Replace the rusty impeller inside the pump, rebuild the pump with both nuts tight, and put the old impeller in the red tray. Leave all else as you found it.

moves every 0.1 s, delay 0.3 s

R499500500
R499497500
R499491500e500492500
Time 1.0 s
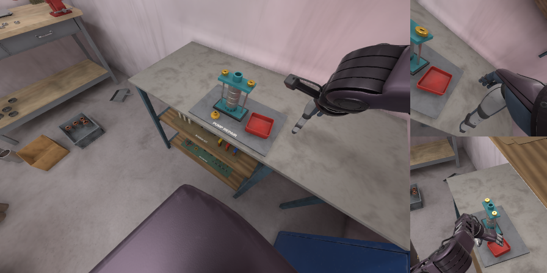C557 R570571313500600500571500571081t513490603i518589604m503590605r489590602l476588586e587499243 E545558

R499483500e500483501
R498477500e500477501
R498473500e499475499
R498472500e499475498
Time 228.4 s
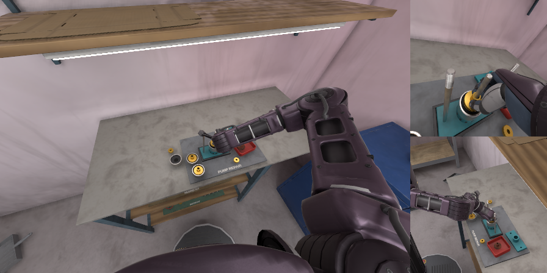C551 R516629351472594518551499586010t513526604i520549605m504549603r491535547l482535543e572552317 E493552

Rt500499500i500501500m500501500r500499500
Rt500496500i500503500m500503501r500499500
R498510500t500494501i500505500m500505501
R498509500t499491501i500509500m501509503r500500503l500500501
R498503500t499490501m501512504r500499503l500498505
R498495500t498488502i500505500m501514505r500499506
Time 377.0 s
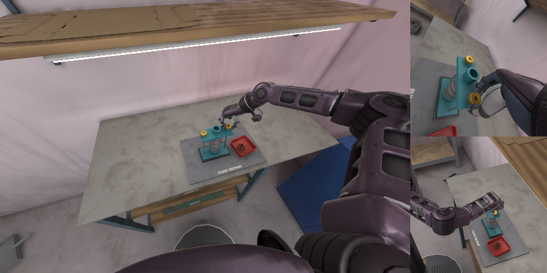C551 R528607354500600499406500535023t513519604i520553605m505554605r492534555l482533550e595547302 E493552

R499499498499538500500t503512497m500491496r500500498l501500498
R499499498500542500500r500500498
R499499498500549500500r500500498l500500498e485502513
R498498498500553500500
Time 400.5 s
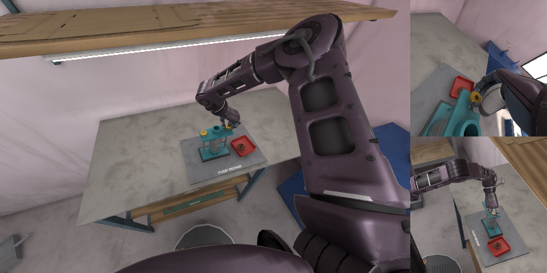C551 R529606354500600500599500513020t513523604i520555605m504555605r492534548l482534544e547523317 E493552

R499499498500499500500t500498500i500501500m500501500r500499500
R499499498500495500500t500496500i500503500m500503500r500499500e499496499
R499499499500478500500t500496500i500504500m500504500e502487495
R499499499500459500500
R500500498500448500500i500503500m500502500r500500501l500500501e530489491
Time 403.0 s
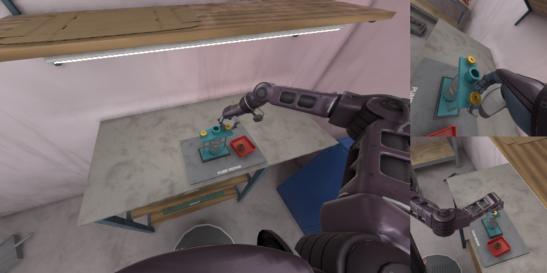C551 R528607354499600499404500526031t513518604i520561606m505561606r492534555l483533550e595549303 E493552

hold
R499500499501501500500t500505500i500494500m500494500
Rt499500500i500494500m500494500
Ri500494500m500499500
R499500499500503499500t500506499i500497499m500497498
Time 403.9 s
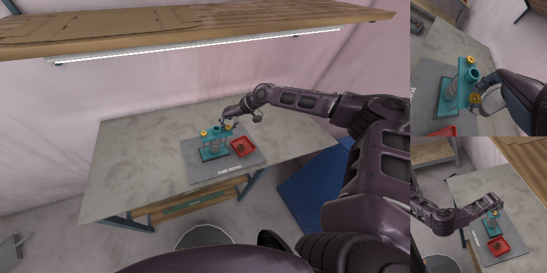C551 R528607354500600500405500531022t513520605i520554606m506555606r492534555l483533550e595548302 E493552

R499500499500536501500i498492498r500500498e498491501
R499500499500539500500t502514496r500500498l500500498
R499499499500546500500
R499499499500551500500r499500498l500500498
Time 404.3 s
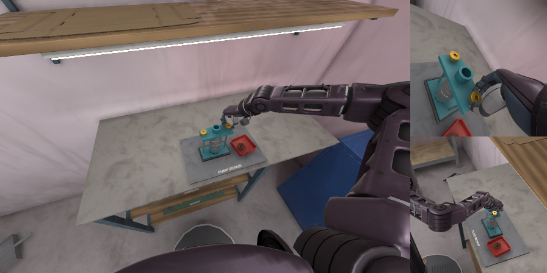C551 R529606354501600500432501573020t513523604i521554605m505556606r492534552l483533547e596539301 E493552

R499499499500554500500e474502521
R498500499500555500500r500500498l500501498e459485526
R498500498500555499500e448471526
R499499498500555499500e443464521
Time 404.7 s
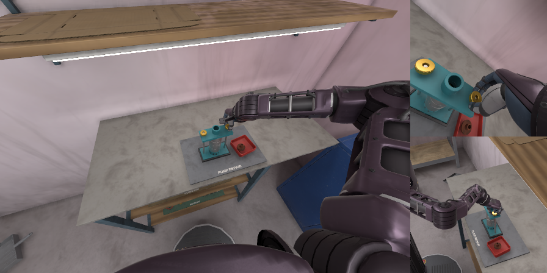C551 R528607354500600499491501600020t513523604i520555606m505556606r492533550l482533545e592541304 E493552

R499499498500555499500r500501499l500501499e439466516
R499499498500555499500e439471510
R499499498499555499500e442479506
R499498498499548500500e452488503
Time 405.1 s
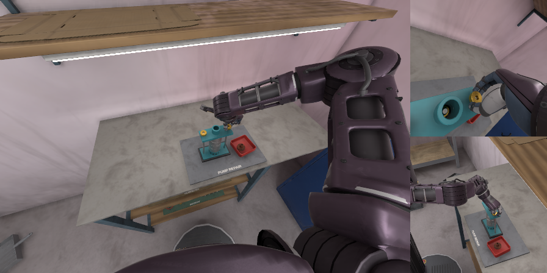C551 R528607354499600500564501577020t513523604i520554606m505556605r492533548l482534544e572532314 E493552

R498498498500528500500r499501499l500501500
hold
hold
Rt501512497r500501500
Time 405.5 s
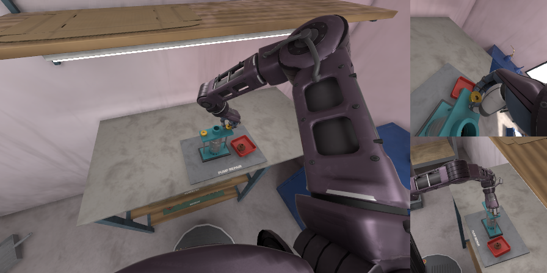C551 R529607354500600500599500517020t513523604i520555606m505556605r492534548l482535543e550523317 E493552

Rt500506499i500497499m500496499
R499499498500499500500t500499500i500501500m500501500r500499500
R498499498500495500500t500498500i500503500m500503500r500499500e498496499
R499499499500477500500t500496500i499504500m500504500e503487495
R499499499500458500500t500496500i500504500m500504500
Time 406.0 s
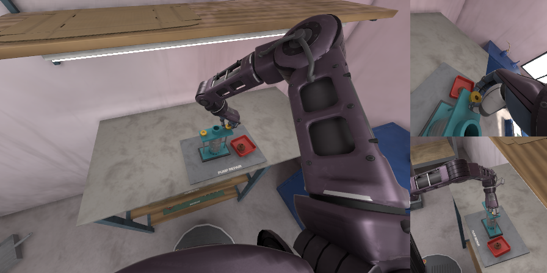C551 R529606354500600500599500513021t513522604i520555606m505556606r491536547l482535543e547523317 E493552

R500499498500448500500t500498500i500504500e530488491
R500500498500446501500t500499500i500502500r500500502l500498502e548505493
R499500498500446501500r500499505l501497503e564522492
R499500499500447501500r500499504l500499503e571533487
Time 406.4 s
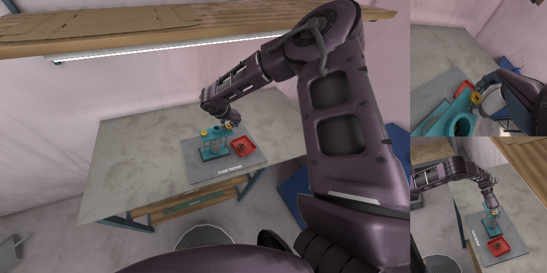C551 R529607354500600500586500552030t513518604i520560606m505561606r491535547l482535543e550519315 E493552

R499499499500446501500m500500499l500500502e568540481
R499499499501446500500r500500502l500500501e562541476
R500499500501446500500l500500501e549534475
R501500500500448500500r500500502l500500501
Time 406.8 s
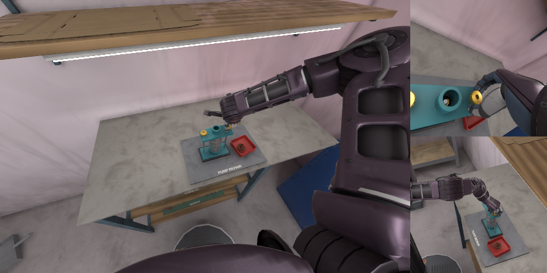C551 R528607354500600499525501597031t513518604i520561606m505562606r492534551l482533546e573525312 E493552

R500500500500454501500r500500502l501500501
R499499500500461502500l501500501e507497493
R499499501500466501500r500500502l500500501e504503497
R499499501501466500500l500500501e505518499
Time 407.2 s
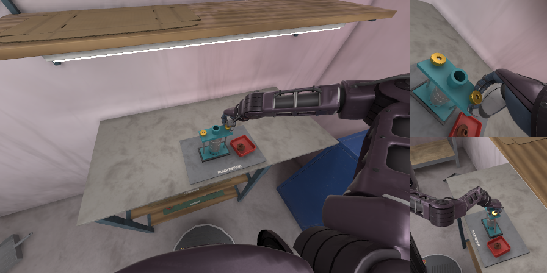C551 R528607354501600499451501587031t513518604i520561606m505562605r492534553l481533547e592537303 E493552

R499500500501465500500l500500501e506533500
R500500499500464500500
R500500498500475501500l500500501
R498499498500489501500
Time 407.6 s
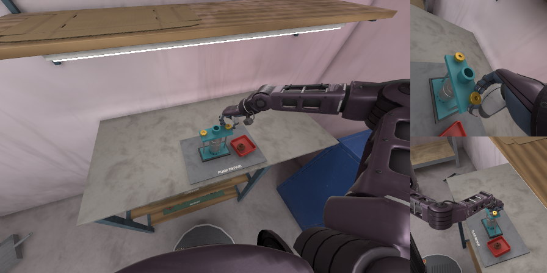C551 R528606354500600500415500553031t513518604i520561606m505562605r492534556l482533549e595539302 E493552

hold
hold
R499500499t500503500i500495499m500497500
Rt500505500i500494499m500496500
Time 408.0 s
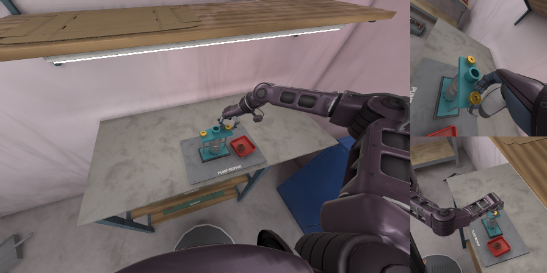C551 R528607354499600499404500527031t513518604i520561606m505562605r492534556l482533550e594548302 E493552

Ri500494500m500496500
R499500499t499500500i500496500m500496500
R499500499501501500500i500496500m500496500
R499500499500504500500i500501500m500496500
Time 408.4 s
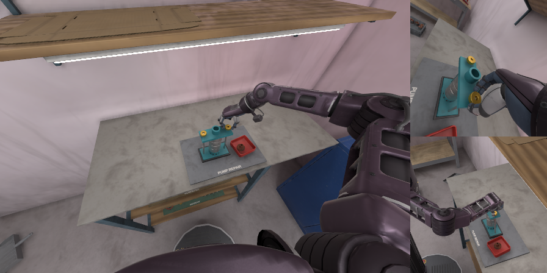C551 R528607354499600499404500527025t513520605i520557605m505558605r492534556l482533550e594548303 E493552

R500500499500516499500t500501500i500499500m500500501
R500500499500529499500t501507499i499497499m500498499r500500499l501500500
R499499499500535500500t501512498i499494499m500496498r500500497l501500498e504479494
R499499498500536500500t501512497i499493498m500494497
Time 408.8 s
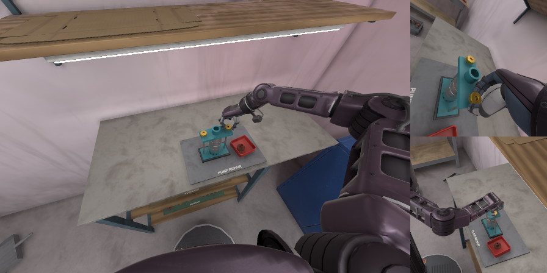C551 R528607354500600499405500532024t513519605i520555605m505555605r492534556l482533550e595548302 E493552

R499499498500536500500t501512497i499492498
R499499499500538500500t502513496m500492497r500500498l500500498
R499499499500545500500r500500498e492503508
R499499499500551500500r500500498l500500498
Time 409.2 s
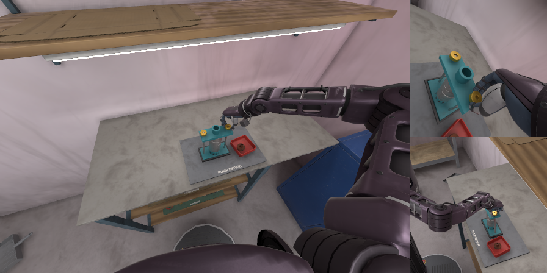C551 R529607354500600499431501572020t512523604i520555605m505556605r492533553l482533548e596540301 E493552

R499499499501555500500t503512497i498491497m499492497r500500498l500501498e474502521
R498499499500555500500e462488525
R498499498500554499500r500500498l500501498e450472526
R499499498500555499500e441464523
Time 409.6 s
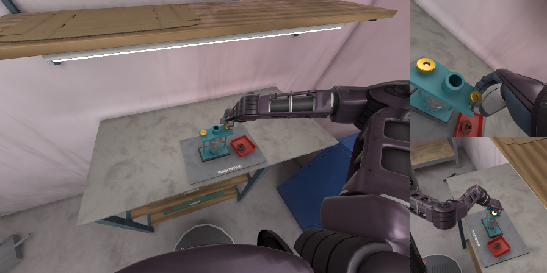C551 R528607354499600499489501599020t512523604i520555606m506556605r492533551l482533546e592541304 E493552

R499498498500555499500e438465517
R499498498499556499500m500493498r500501499l500501499e437470511
R499498498499555499500e440479507
R499498498500550500500e450486503
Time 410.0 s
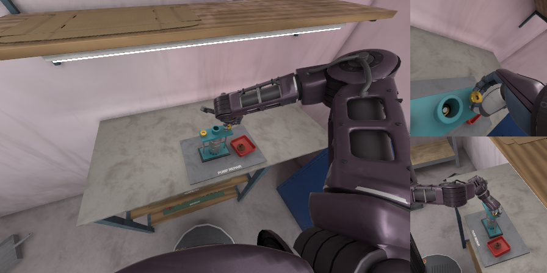C551 R528607354499600500562500579020t512523604i520554605m505555605r492533549l482535544e573533314 E493552

R498498498500531500500
Rt502513496r500501499
hold
hold
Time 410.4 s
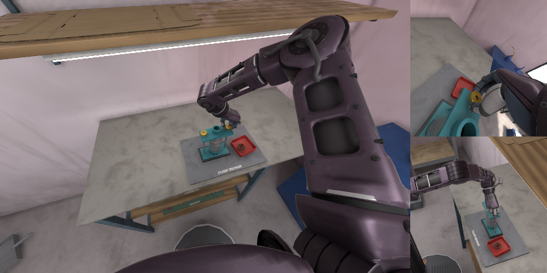C551 R529607354500600500598500517020t513522604i520554605m505555605r492534548l482536543e550523317 E493552

hold
hold
Rr499501499
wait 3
Rt501511497i499493498m500494498
Rt501505499i500497499m500498499
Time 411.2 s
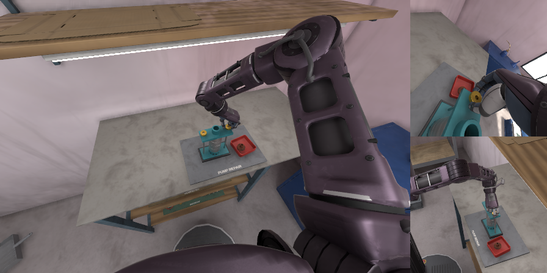C551 R529607354500600500599500514020t513523604i520555605m505555605r491536547l482536543e547523317 E493552

R498498498500499500500t500499500i500501500m500501500
R499498498500495500500t500497500i500503500m500503500e499495498
R499499499500478500500t500495500i499504500m500504500e503487495
R499499499501459500500
R500499498500448500500t500498500i500503500m500503500r500500501e530488491
R500500498500446500500l500500502e550504492
R499500498500446501500r500498505l500499503e564522492
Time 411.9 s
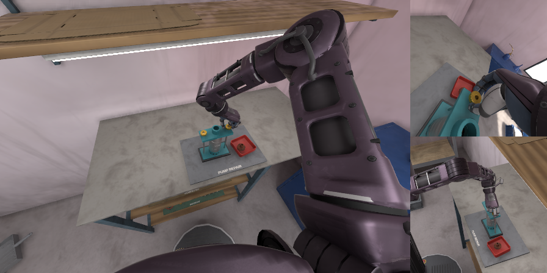C551 R529607354500600499596500526026t513520604i520558605m505559606r491536547l482536543e548521316 E493552

R499500499500446501500r500499503l501498505e572533487
R499500499500446501500r500499505l500499503e569539481
R499500500501446501500m500499500e561540476
R500499500501446501500r500500504l500500501e548534475
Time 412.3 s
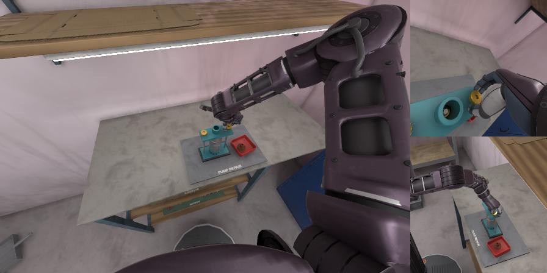C551 R528607354500600499551501586031t513518604i520561605m505562606r491535549l481535544e566521313 E493552

R501499499500448500500r500500502e532518479
R500499500500455500500r500500502
R499499500500462501500l500500501
R499500501501466501500e504502497
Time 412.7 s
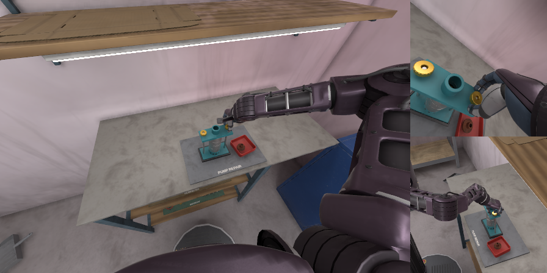C551 R528607354500600499476501597031t513518604i520561605m505561606r491534554l481534548e590536305 E493552

R499499501501466501500e505518499
R500500500500465500500e504530501
R500500499500464500500l501499500e501534503
R499499498500475501500
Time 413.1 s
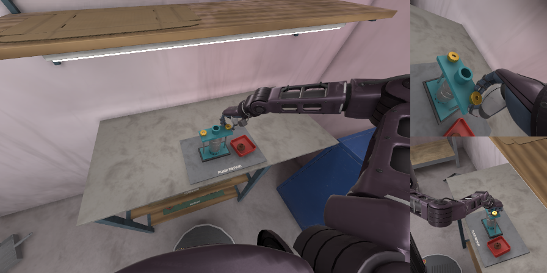C551 R528607354500600499426501567031t513518604i520561605m505561606r491534556l481534549e594537301 E493552

R498499498501489501500
R498500498501497500500l500500501
hold
hold
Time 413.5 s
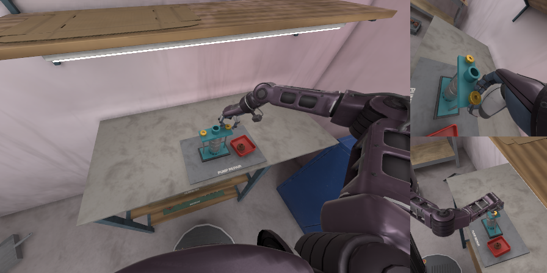C551 R528607354499600499404500529031t513518604i520561605m505561606r491534556l482533549e595548302 E493552

Rt500503501i500496500m500496500
Rt500504501i500495500m500494500
R499499499500501499500t500505500i500494500m500494499
Rt500506500i500494500m500494500
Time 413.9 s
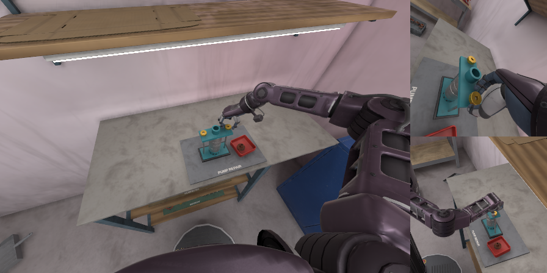C551 R528607354499600500404499526030t513518604i520561605m505561606r491534556l482533550e595548302 E493552

R499500499500501500500t500501500i500494500m500499500
R499500499500503500500t500504499i499498499m500498499
R499500499500516500500t501511497i499497498m500495497r500500498l501500499e504490496
R500500499500529499500t501516496i499495498m500493497l501500498
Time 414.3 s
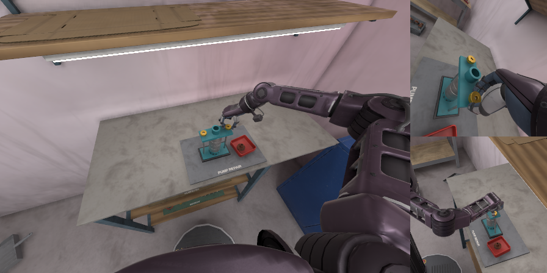C551 R528607354500600500404500527022t513521605i520555606m505556606r491534556l482533550e595548302 E493552

R499499499500535500500t501512497i499495499m500495498r500500497e503478495
R499500498500536500500l501500498
R499500498500537500500t502512496i499494498m500494497r500500498l501500498e498489500
R499500499500538500500t503513496i499493498m500492497r500500498
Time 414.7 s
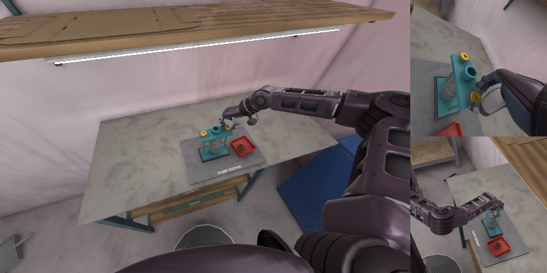C551 R528608354501600500415501552020t512522605i520555605m505555605r491534554l482533549e596545301 E493552

R499499499500544500500t503514496i499492498m500491497r500500498l500500498
R499499499500551500500r500500498l500500498
R498499499500554500500t503514496r500500498e474502521
R498499499500555500500r500500498l500500498e460489526
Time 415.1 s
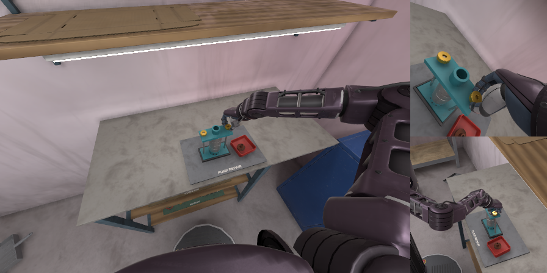C551 R529607354500600499454501589020t512523604i521555605m505556605r492534552l483533546e595540301 E493552

R498499499500555499500e450473526
R499499498499555499500e443465522
R499499498499555498500t504514496r500501499l500501499e437465517
R499499498499555498500e437471512
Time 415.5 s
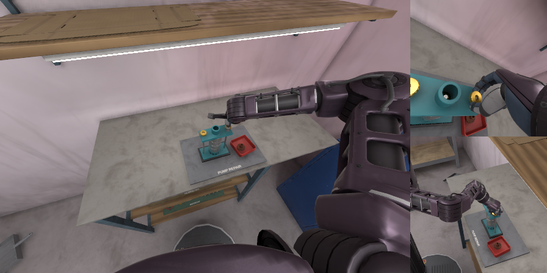C551 R528607354499600500527501596020t512523604i521554605m506556605r492533549l482533544e585540309 E493552

R499499498500556499500e440478507
R498498498500551499500e449488504
R498498499500531500500t503515496r500501499l500501500e470494501
hold
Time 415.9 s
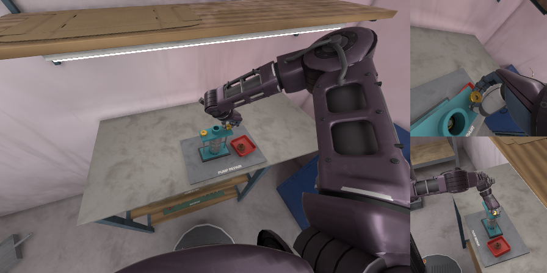C551 R529607354500600500587501549020t513523604i521554606m506555605r492534548l482534543e561526316 E493552

hold
hold
hold
hold
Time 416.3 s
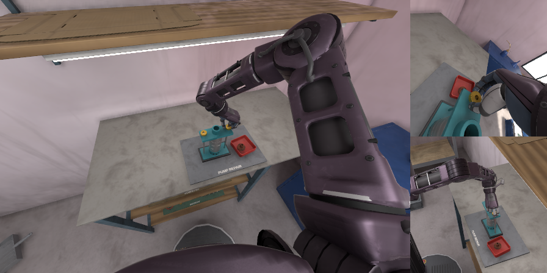C551 R529607354499600500599500513020t513522604i521554606m506555605r492535547l482535543e547523317 E493552

hold
Rt502513497i498493498m499493498r500501499
Rt501505499i499497499m500497499r500501500
Rt500499500i500501500m500501500r500499500
R498499498500496500500t500497500i500503500m501503500r500499500
R499499498500478500500t500495500i500504500m500504500e504488495
R499499499500458500500i500506500m500504500r500500503l500498502
R500499498500448500500t500498500i500504500m500503499r500499503l500499502e529489492
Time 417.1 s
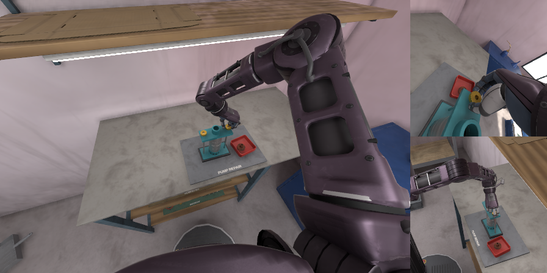C551 R529607354499600500599501514023t513521605i521556606m505557606r492535547l482535543e547523317 E493552

R500500497500446500500r500499506l501498505e550505493
R500501498500446500500i499500500l500500503e565522492
R499500499500446501500l500500502e571534487
R499499500500447501500m500499501r500500502l500500501e567539481
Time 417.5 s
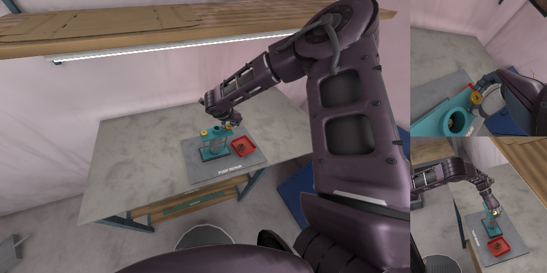C551 R529607354500600500574500567031t513518605i521562606m505561605r492534550l481534545e554518315 E493552

R499499500501446501500r500500502l501499503e560540476
R500500499501446500500m500499500e548534475
R501500499501447500500
R500500500500455501500
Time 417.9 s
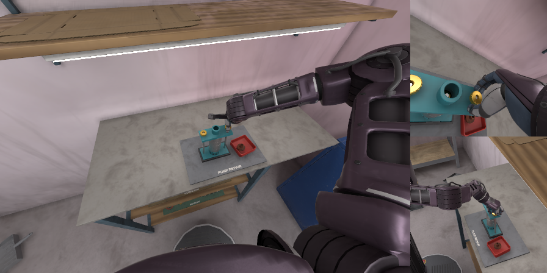C551 R528607354500600499505501600031t513518605i520561606m506561606r492534554l482533548e580529310 E493552

R499499500500462501500e506496494
R499499501500466501500e503503498
R499499501500466500500e505518499
R499500500501465500500e504530501
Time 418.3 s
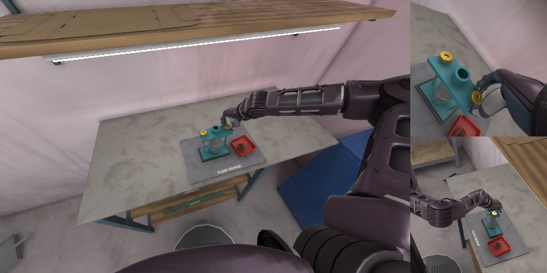C551 R528607354500600499440501580031t513518605i520561606m506561605r492534555l482533550e593537302 E493552

R500500499500464500500e501534503
R499499499500474501500
hold
R498500498
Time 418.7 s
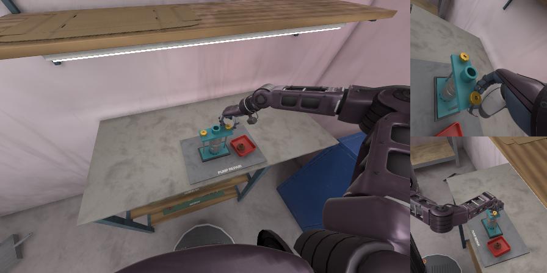C551 R528607354500600500409500542031t513518605i520561606m506561605r492534555l482533550e595542302 E493552

hold
hold
hold
Rt500505500i500494500m500495500
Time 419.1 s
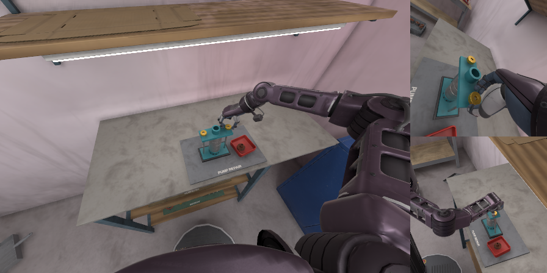C551 R528607354500600499404500526031t513518605i520561606m506561605r492534555l482533550e594548303 E493552

hold
Rt500505500i500493500m500495500
R499499499500501500500t500499500i500493500m500495500
Rt500499500i500495500m500499500
R499500499500504500500t501512497i499494498m499495498r500500499l500500499
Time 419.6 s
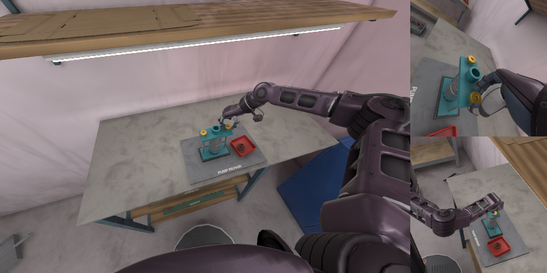C551 R528607354500600500404500527024t513520605i520557606m506557605r492534555l482533550e594548303 E493552

R500501499500516499500t502525492i498490496m499491496r500500497l500500498
R500500499500530499500t503532487i498487494m499487494
R500499498500537499500t504530488i498486494l501500498
R499500498500538500500i497484494m500486494r500500498l501500498e505496495
